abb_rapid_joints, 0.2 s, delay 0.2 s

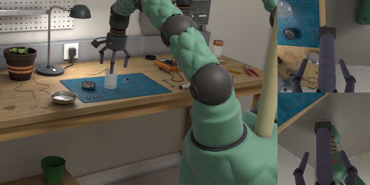R joints -7 35 4 75 -21 69 15, 615 -176 255, 0 0 -100, 0 -100 0, 102. L joints -10 53 6 60 -25 60 -45, 704 89 159, 12 0 -99, -91 -41 -11, 102. Torso joints 261. Camera -836 1050 719, 76 -55 -34, -56 -83 8
T_ROB_R: MoveAbsJ [-6.6,34.8,4.1,75.5,-21.4,69.3,14.9], vmax, fine, tool0;
T_ROB_R: g_MoveTo 101.9;
T_ROB_L: MoveAbsJ [-10.3,52.8,5.7,60.2,-24.7,59.9,-44.7], vmax, fine, tool0;
T_ROB_L: g_MoveTo 102.0;
Set_torso [260.6];

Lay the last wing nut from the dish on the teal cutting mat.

T_ROB_R: MoveAbsJ [-6.6,34.7,4.1,75.6,-21.4,69.3,14.9], vmax, fine, tool0;
T_ROB_L: MoveAbsJ [-10.3,53.5,5.3,59.4,-24.5,60.6,-45.0], vmax, fine, tool0;
